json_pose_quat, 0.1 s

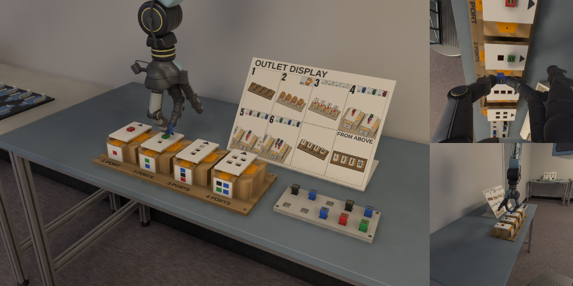R 507 -52 148, 5 1 -100, 97 22 5, 15, tips 0 -21 175, 30 101 174, 0 17 178, -30 107 171. Camera -120 -791 577, 66 60 -46, 68 -74 1
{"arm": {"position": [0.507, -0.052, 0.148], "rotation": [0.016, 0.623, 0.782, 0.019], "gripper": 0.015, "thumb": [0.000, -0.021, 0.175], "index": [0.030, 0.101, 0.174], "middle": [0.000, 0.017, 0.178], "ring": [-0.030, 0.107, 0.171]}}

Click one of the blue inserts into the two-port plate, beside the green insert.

{"arm": {"position": [0.501, -0.023, 0.149], "rotation": [0.012, 0.623, 0.782, 0.021], "gripper": 0.000, "thumb": [0.000, -0.012, 0.172], "middle": [0.000, 0.003, 0.173], "ring": [-0.030, 0.108, 0.171]}}
